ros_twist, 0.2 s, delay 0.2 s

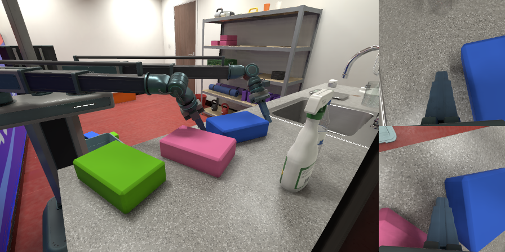R 632 521 42, -3 52 -85, 44 77 45, 0. L 759 803 49, 57 -4 -82, -28 -95 -15, 0. Camera 1151 65 378, -73 54 -43, 60 80 -1

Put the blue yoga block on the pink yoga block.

right_twist: {linear: {x: 0.000, y: 0.000, z: 0.000}, angular: {x: 0.00, y: 0.00, z: 0.00}}
right_gripper: {position: 0.000}
left_twist: {linear: {x: -0.001, y: 0.001, z: 0.000}, angular: {x: 0.00, y: 0.00, z: 0.00}}
left_gripper: {position: 0.001}
